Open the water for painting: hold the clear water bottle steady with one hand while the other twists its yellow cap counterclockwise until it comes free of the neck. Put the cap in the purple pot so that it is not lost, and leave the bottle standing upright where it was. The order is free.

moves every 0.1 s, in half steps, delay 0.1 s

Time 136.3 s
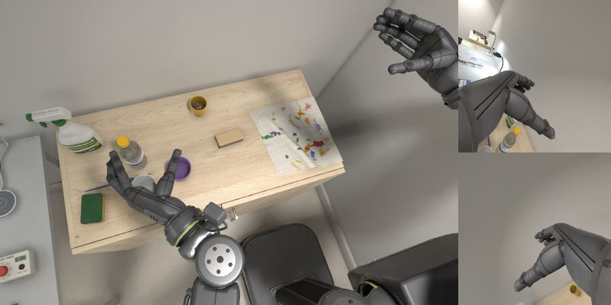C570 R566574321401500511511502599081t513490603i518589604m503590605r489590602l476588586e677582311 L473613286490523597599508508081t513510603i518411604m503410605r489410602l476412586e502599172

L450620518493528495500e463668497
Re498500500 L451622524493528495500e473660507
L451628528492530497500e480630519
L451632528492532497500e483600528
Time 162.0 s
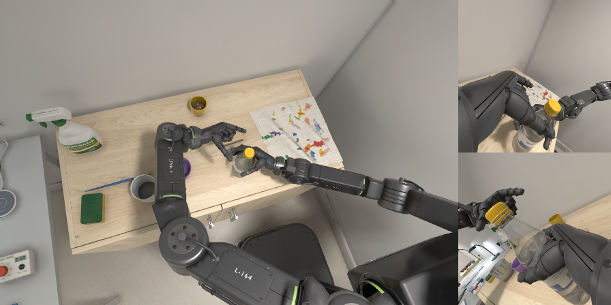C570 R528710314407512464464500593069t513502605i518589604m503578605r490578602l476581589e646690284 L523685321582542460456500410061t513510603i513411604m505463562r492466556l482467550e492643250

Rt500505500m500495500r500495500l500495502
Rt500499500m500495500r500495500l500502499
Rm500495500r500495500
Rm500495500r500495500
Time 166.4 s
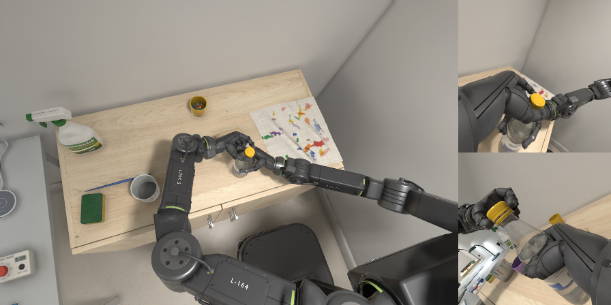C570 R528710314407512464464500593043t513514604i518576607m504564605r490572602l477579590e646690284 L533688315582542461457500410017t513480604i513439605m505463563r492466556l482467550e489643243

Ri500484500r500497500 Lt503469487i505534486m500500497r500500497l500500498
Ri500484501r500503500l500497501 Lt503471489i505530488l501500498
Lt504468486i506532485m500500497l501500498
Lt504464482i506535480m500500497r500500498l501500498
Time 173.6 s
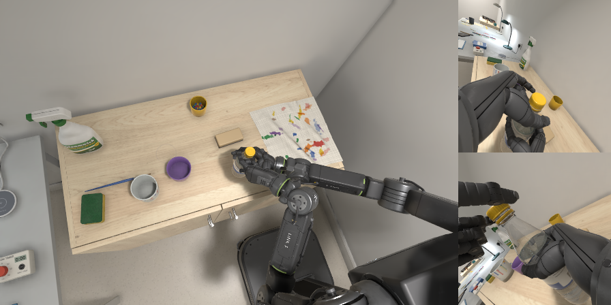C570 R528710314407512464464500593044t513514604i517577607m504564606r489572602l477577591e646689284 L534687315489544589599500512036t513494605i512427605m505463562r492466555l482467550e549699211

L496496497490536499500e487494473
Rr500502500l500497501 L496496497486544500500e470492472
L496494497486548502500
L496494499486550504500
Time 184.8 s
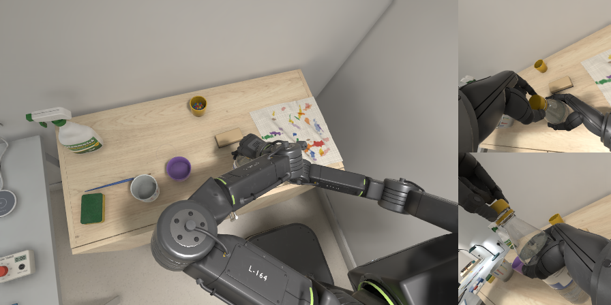C570 R528710313407512464464500593043t513514604i517577607m503564606r489571602l477580590e646690284 L534686316503600500576497436016t511480604i513441605m505462552r492465547l482465543e496609259

Rr500499500l499499500 L494496497499374506500e628396603
Rr500496500 L496496497499376506500e619426584
L500496498499390504500e599452564
Rr500502500l500498501 L502496498499410504500e574472545
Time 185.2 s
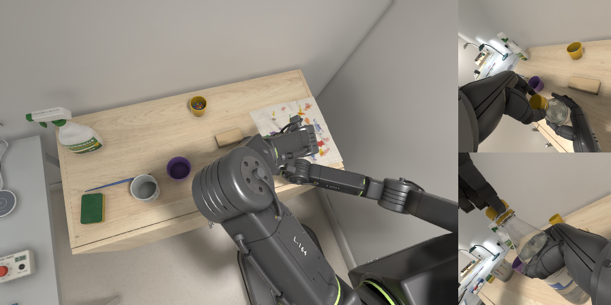C570 R528710314407512464464500593043t513514604i517577607m503564606r489569602l476580590e646690284 L533686315501600500600499496016t514480604i513442605m505462552r492465547l482465543e514595273

L504492498500440502500e552480528
L502490498e534482514
Rr500499500 L502480498e527472503
Rr500496500 L502470498e528462496
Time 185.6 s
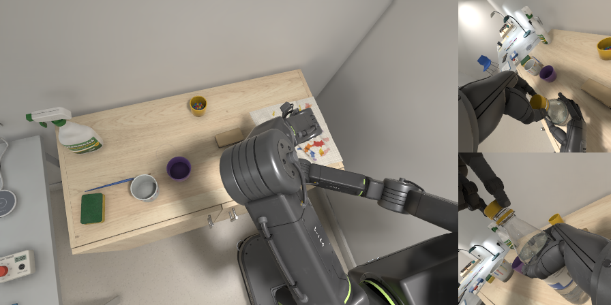C570 R528710314407512464464500593043t513514604i517577607m503564606r489572602l476580590e646690284 L533685315500600501598500521016t514481604i512442605m505462552r492465547l482465543e521592276

L504462498e531454494
Rm500485494r500502500 L502458498e533452492
L502466500e527464493
Le518480496
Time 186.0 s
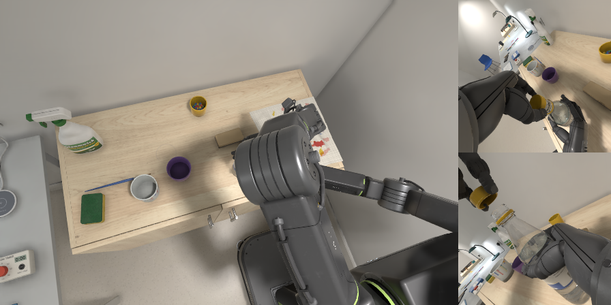C570 R528710314407512464464500593043t513514604i517577607m503564606r489571602l476580590e646689284 L533679315500600501598500522016t514481604i512442605m505462552r492465547l482465543e525584275

Rr500499500 L502490498498500500500
Rr500496500 L502496498t498488497i502515496r499499500
hold
Rr500502500
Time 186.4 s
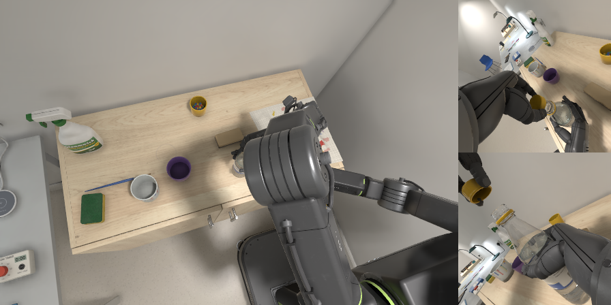C570 R528710314407512464464500593043t513514604i517577607m503564606r489569602l476580590e646690284 L533678315500600500598500522016t512481604i512443605m505462552r491464547l482465543e526583274

hold
L496494499t501487497
Rt502536489i500486501m501487496l500499500 L484488498500502500500
Rt501516498i500494501m500494499r500499500 L459486497500508500500e463500476
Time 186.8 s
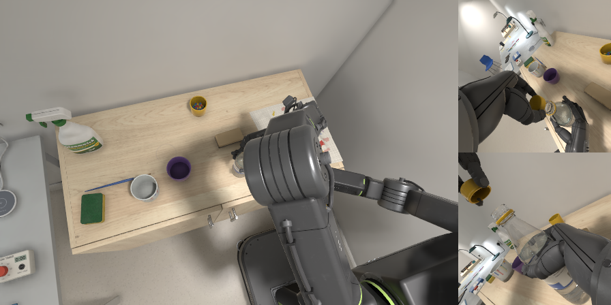C570 R528710314407512464464500593043t513514604i517577607m503564606r489572602l476580590e646690284 L532678315500600500598500521017t512481604i512443605m505462552r491464547l482465543e526583274

Rt500499500i500501500m499500500r500499500l500501500 L433486496502516500500e435508462
Ri500501500m500501500r500501500 L404498494502526500500e407528449
Rt500501500i500501500m500502500r500502500l500502499 L384516492502534500500e389548437
Rt500502500i500501500m500502500r500503500l500503499 L374540492500538502500e385568434
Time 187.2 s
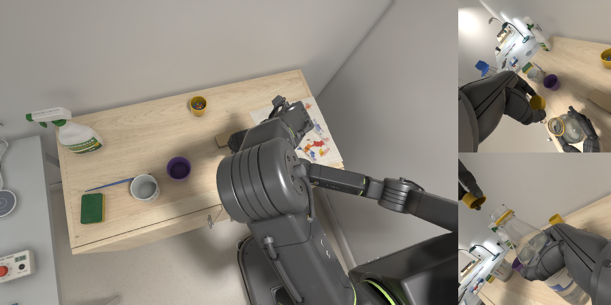C570 R528710314407512464464500593052t513508604i517581607m503565607r489572602l477581590e646689284 L519677315501600500599499510017t512481604i512443605m505462552r491464547l482465543e513585267

Rt500499500i500501500m500505499r500505500l500504498 L372560492500540502500e393582433
Rt500489501i500503499m500514499r500509500l499508496 L378576493500540502500e405590437
Rt500482499i501504499m500520499r500511500l500505497 L384590494502540502500e420594442
Rt500480496i501505498m500518499r500512500 L392600493502536502500e430602444
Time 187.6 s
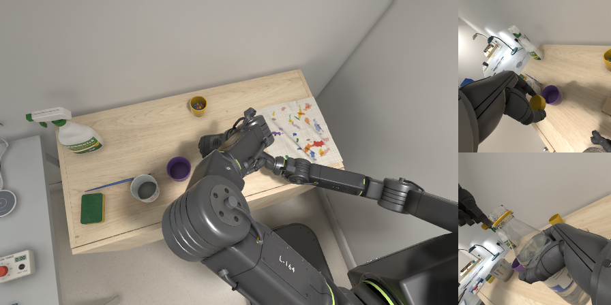C570 R528710314407513464464500593073t512497604i517585606m503579606r489582603l476587586e646690284 L500688315501600499599499489017t512481604i512443605m505462552r491464547l482465543e498598257

Rt501485495i501506498 L400608492502534502500e441608447
R510498501t500496499i500505498 L410606493502530502500e454608455
R519496504t500503502 L423598494502526502500e464602458
R540494511t500506503 L441578493502520502500e478578471
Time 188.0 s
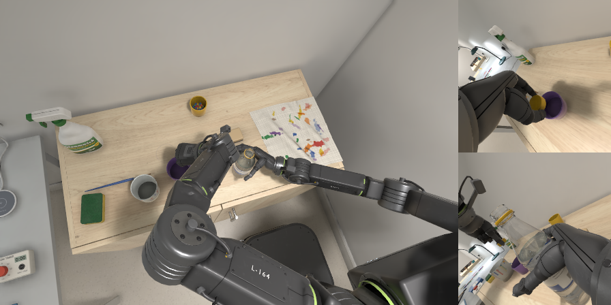C570 R529710314407513464464500593081t513485602i518590604m503589605r489590602l477586587e647689284 L485704314501600499596499472017t512481604i512443605m505462552r491464547l482465543e490614249

R559490519i500501499 L459556493502514502500e488558481
R582486528i500501500 L477532495e495532491
R597480536i500501500 Le497518494
R612474540i500501500
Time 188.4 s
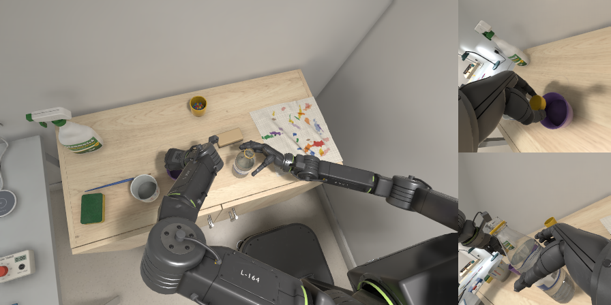C570 R540709318407513465464500593081t513489603i518590604m503589605r489590602l477586587e657689287 L479712314500600500594499466017t512481604i512443605m505462552r491464547l482465543e488621247

R620466541 Lt502486497
R622462541
R618460540
R599464534e590442541
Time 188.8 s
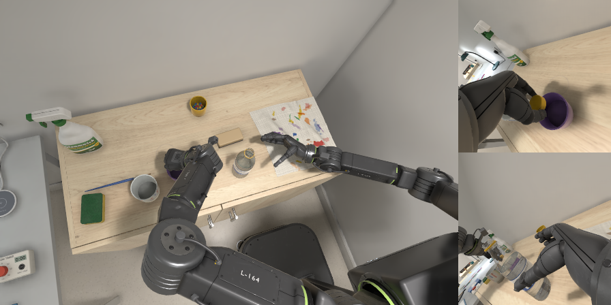C570 R558703325407513465464500593081t513490603i518589604m503589605r489590602l477586587e675684293 L479712314500600500594500466017t513481604i512443605m505462552r491464547l482465543e488622246

R576470525e567448534
R548482516
R525490507
hold
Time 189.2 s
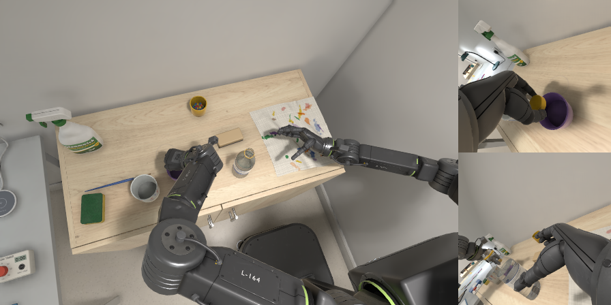C570 R568700328407513464464500593081t513490603i518590604m503589605r489590602l477586587e684677297 L479712314500600500594500466017t513481604i512443605m505462552r491464547l482465543e488622246

hold
hold
L502506500
L502514500e501516506
L500532500500502500500e502534504
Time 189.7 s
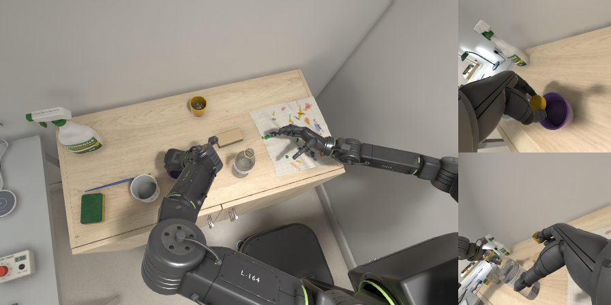C570 R568700328407512464464500593081t513490603i518590604m503589605r489590602l477586587e684677297 L479712314500600500594500466017t513481604i512443605m505462552r491464547l482465543e488622247

Re500498502 L500546498e502546504
L500560498500502502500e507556509
L500566498e509560509
L502566498e511558511
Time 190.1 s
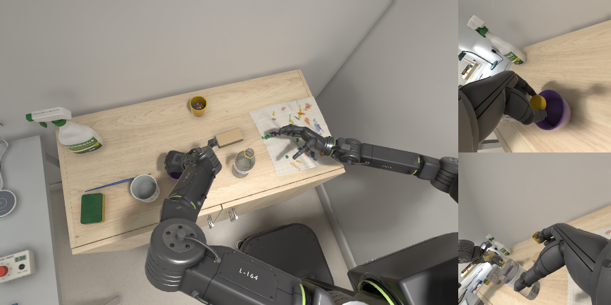C570 R568700328407512464464500593081t513490603i518590604m503589605r489590602l477586587e684677297 L479720314500600500594500465017t513481604i512443605m505462552r491464547l482465543e488630247

L502560498e511550511
L502546498
R504498498 L502534498
L502522498
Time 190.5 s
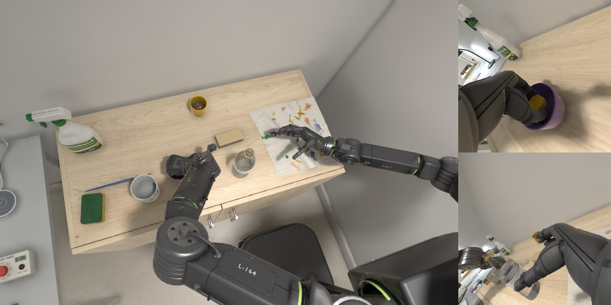C570 R568700328407512464464500593081t513490603i518590604m503589605r489590602l477586587e684677297 L479729314500600500594500465017t513481604i512443605m505462552r491464547l482465543e490636249

hold
L502504498500500500500
L502500500
hold
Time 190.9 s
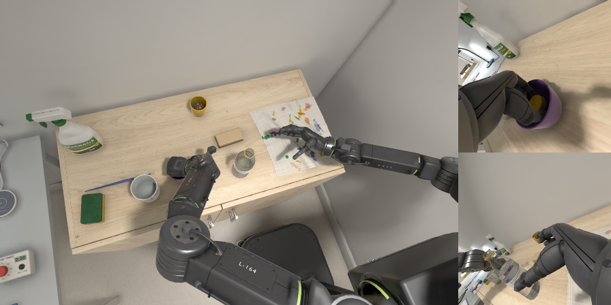C570 R568700328407512464464500593081t513490603i518590604m503589605r489590602l477586587e684677297 L479731314500600500594500465017t513481604i512443605m505462552r491464547l482465543e490637249

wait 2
L502498498t500490498i502510498
Lt500497499i501504499
Lt500501500i500499500
Lt500501500
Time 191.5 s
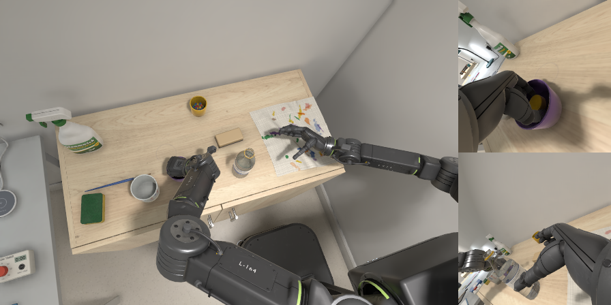C570 R568700328407512464464500593081t513490603i518590604m503589605r489590602l477586587e684677297 L479732314500600500594500465018t513482604i513442605m505462552r491464547l482465543e490637249

Lt500501500i499498500
Lt500502500i500498500
Lt500502500i500498500
hold
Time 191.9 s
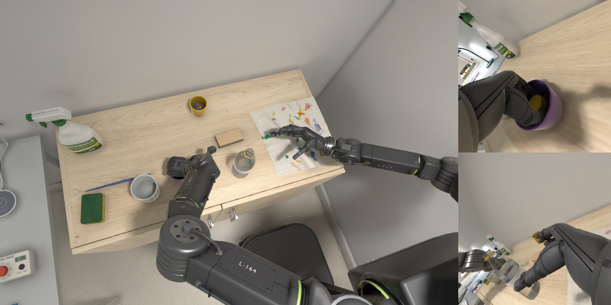C570 R568700328407512464464500593081t513490603i518590604m503589605r489590602l477586587e684677297 L479732314500600500594500465021t513484604i512440605m505462552r491464547l482465543e490637249

Li500499500
hold
L502496498
L502492498i500498500
L502486498
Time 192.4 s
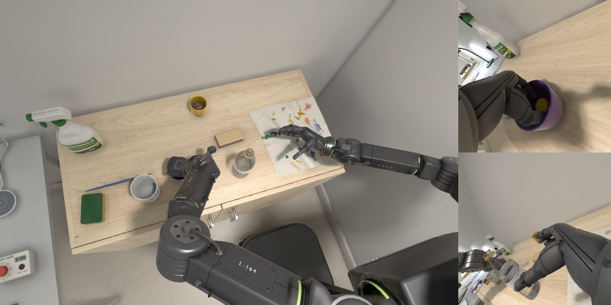C570 R568700328407512464464500593081t513490603i518590604m503589605r489590602l477586587e684677297 L479731314500600500594500465022t513484604i512439605m505462552r491464547l482465543e490637249

L502474500t500502500
L502462500
L502442500t501502500
L502428498
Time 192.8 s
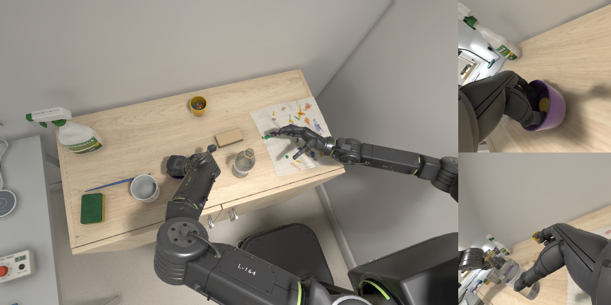C570 R568700328407512464464500593081t513490603i518590604m503589605r489590602l477586587e684677297 L479727314500600500594500465023t513485604i512438605m505462552r491464547l482465543e489635247

L502414498m500500501r500500501l500500501
L502412498t499499500m500501504r500502503l500500502e487460475
Re498498502 L504422498t499498500m500502506r500501503l500501502e489462479
L504440498m500501506r500501505l501502505
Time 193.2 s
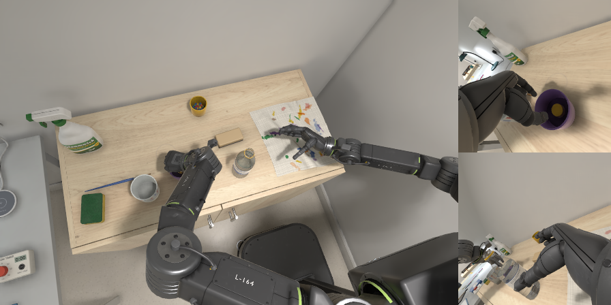C570 R568700328407512464464500593081t513490603i518590604m503589605r489590602l477586587e684676297 L479713314500600500594500465023t513485604i512438605m505463556r491465549l482466544e487629242

L502464498m500500505l500501503
L502480500m500500504r500500503l500500503
Lm500500502r500500502
Lm500500501
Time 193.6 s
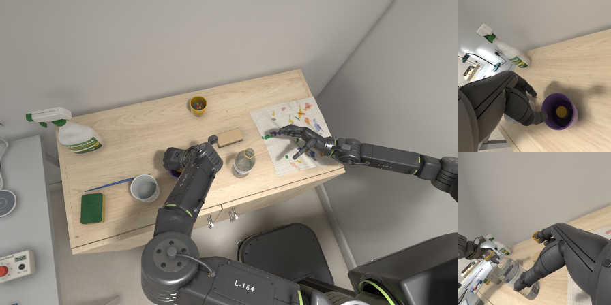C570 R568700328407512464464500593081t513490603i518590604m503589605r489590602l477586587e684677297 L479709314500600500594500465021t513484604i512437605m505464562r491465554l482467548e486627241

Ll501500501
Lr500500501
Lm500500501
L506498499502502498500r500501501
L510498503505506493500t500503500i500497500l500501501
L519498506512512486500t500509500i500491500
L525496509518516482500t500514500i500486500
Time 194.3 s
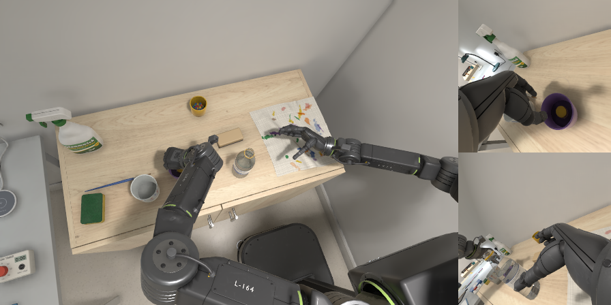C570 R568700328407512464464500593081t513490603i518590604m503589605r489590602l477586587e684677297 L480709314502600501593499463024t512486604i512436605m505464562r491466556l482467550e486627240

L531496508523522475500t500517500i500483500
L537496509526524470500t500517499i500483499
L541496509530528468500t500513499
L543496509530528466500
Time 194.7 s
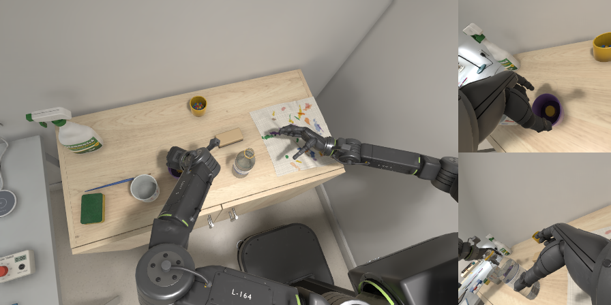C570 R568700328407512464464500593081t513490603i518590604m503589605r489590602l477586587e684677297 L485709316515598512588492453055t512506604i512414605m505464563r491466556l482468550e484627234

L545496506532528466500
L545496504532528466500
L544494500532528466500i500499500
L546494496532530466500
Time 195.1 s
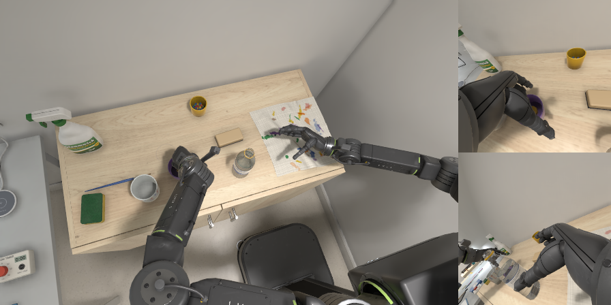C570 R568700328407512464464500593081t513490603i518590604m503589605r489590602l477586587e684677297 L492708318535591524577486438060t512510603i512412604m505464563r491466556l482468550e483629227

L546496494530530466500
L547496490530530466500
L547496490530528466500
L545496488532528466500e502468532
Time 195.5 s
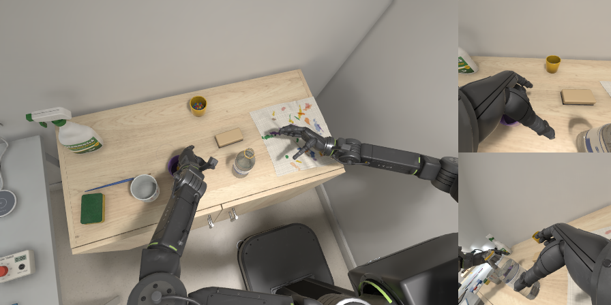C570 R568700328407512464464500593081t513490603i518590604m503589605r489590602l477586587e684677297 L500708317555578529563484424060t512511603i512412604m505464563r491466556l482468550e483629224

L541494487532526466500e503472538
Re500502502 L538494483532528466500e504492528
L540494479530528466500e504516514
L541496477530530466500e503536512
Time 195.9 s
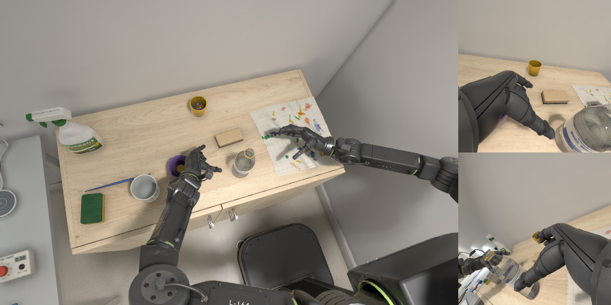C570 R568700328407512464464500593081t513490603i518590604m503589605r489590602l477586587e684677297 L506706316572561533549488414060t512511603i512412604m505464563r491466556l482468550e483627228

L539496477528530466500e505542509
L535496477528528468500e506548513
L528494478525524471500e507544507
L522496481521520475500e507540507
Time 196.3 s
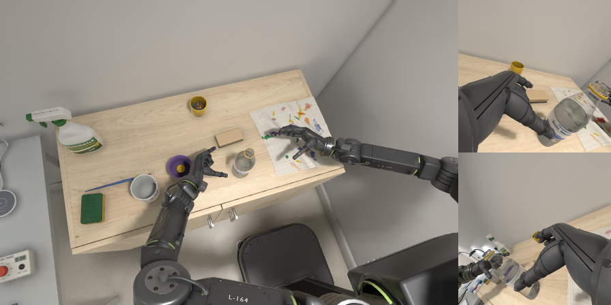C570 R568700328407512464464500593081t513490603i518590604m503589605r489590602l477586587e684677297 L513705313586542528533495406060t512511603i512412604m505464563r491466556l482468550e484633229

L516496486516514482500e506532503
L511498491
L507498495505504495500
L504498498
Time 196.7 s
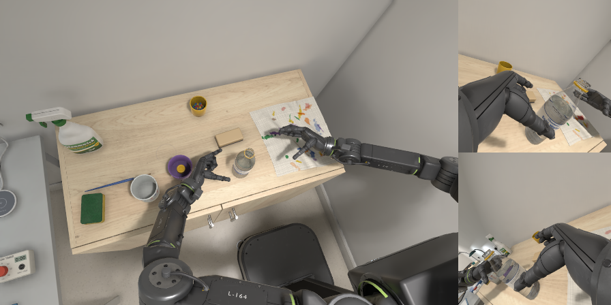C570 R568700328407512464464500593081t513490603i518590604m503589605r489590602l477586587e684677297 L515705310592531524525500403060t512511603i512412604m505464563r491466556l482468550e484637230

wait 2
Li501499500
Lm500500503r500500501
Li503499500m499496518r500503509l501501504
Li504500500m498477536r499490533l501500521
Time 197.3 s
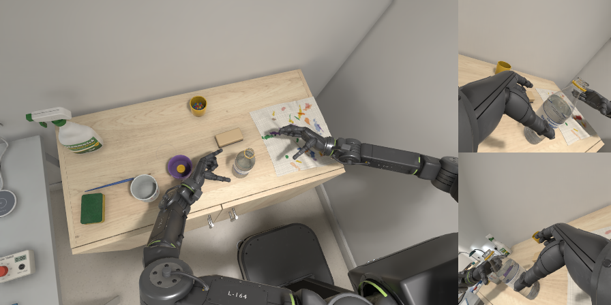C570 R568700328407512464464500593081t513490603i518590604m503589605r489590602l477586587e684677297 L515705310592531524525500403061t512511603i513411604m505464565r491467556l482468550e484637230

Li504500500m498456537r497466545l498480538
Lm499456522r498444533l493450532
Lm500469506r499458513l493447513
Lm500485500r501478500l497468498
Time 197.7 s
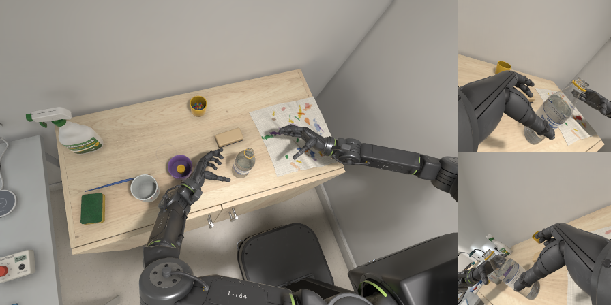C570 R568700328407512464464500593081t513490603i518590604m503589605r489590602l477586587e684677297 L515705310592531524525500403081t512511603i518411604m503420606r489426604l478435593e484637230

Lr500490498l500487494
hold
L510504501
L521510503r500499500l500499500
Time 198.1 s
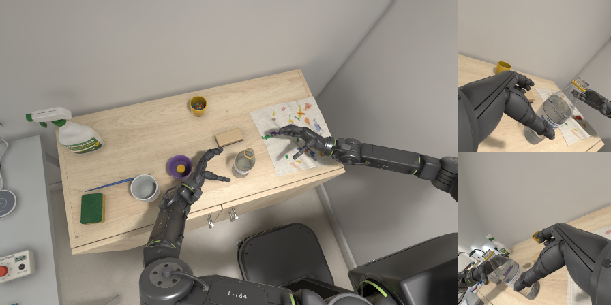C570 R568700328407512464464500593081t513490603i518590604m503589605r489590602l477586587e684677297 L515705310592531524525500403081t512511603i518411604m503411605r489411602l477413586e484637230

L541522509
L558528513
L575532517
L583530518
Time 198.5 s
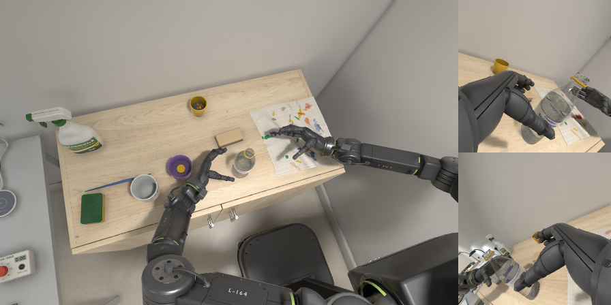C570 R568700328407512464464500593081t513490603i518590604m503589605r489590602l477586587e684677297 L521708312592531524525500403081t512511603i518411604m503411605r489410602l477412586e486641233

L583522518l500499500
L574514515
L558506511
L541502507
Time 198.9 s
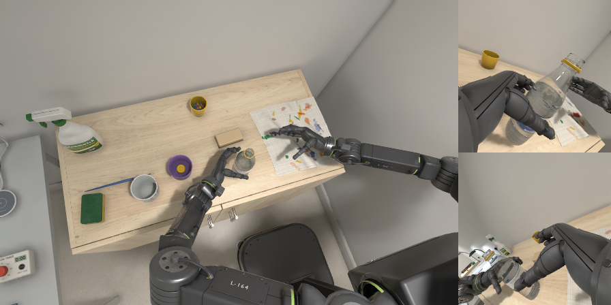C570 R568700328407512464464500593081t513490603i518590604m503589605r489590602l477586587e684677297 L533712315592531524525500403081t512511603i518411604m503411605r489410602l477413586e487645235

L525498505
hold
hold
Lt500497501i500505502m500502500r500503500l500503502
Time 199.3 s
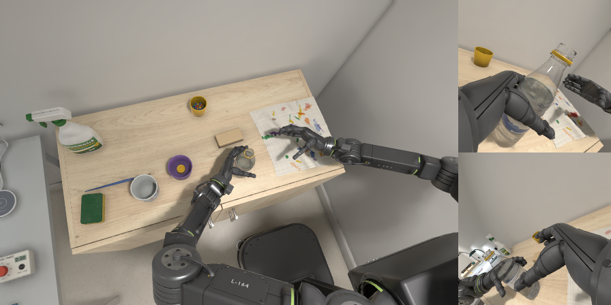C570 R568700328407512464464500593081t513490603i518590604m503589605r489590602l477586587e684677297 L537712316592531524525500403081t512511603i518411604m503411605r489410602l477413586e488646236

Lt500495502m500505500r500505500l500504502
Lt500496501i500504501r500505500l500504502
Lt500495501i500499500m500505500r500505500l500503501
Lt500495500m500505500r500505500l500501501
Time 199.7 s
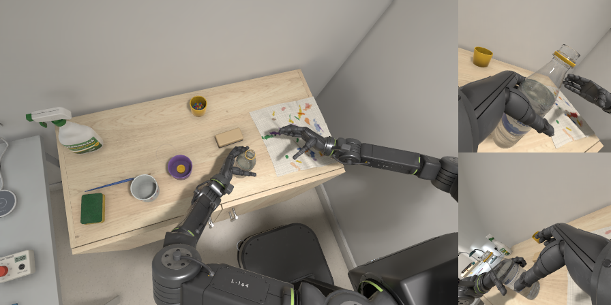C570 R568700328407512464464500593081t513490603i518590604m503589605r489590602l477586587e684677297 L537712316592531524525500403079t513506604i518415605m503415605r489415602l477418589e488646236

Lt500495500m500505500r500505500l500501501
Lm500505500r500505500l500506502
Lt500496500i500501500m500505500r500505500l500502501
Lt500496500m500505500r500505500l500505502
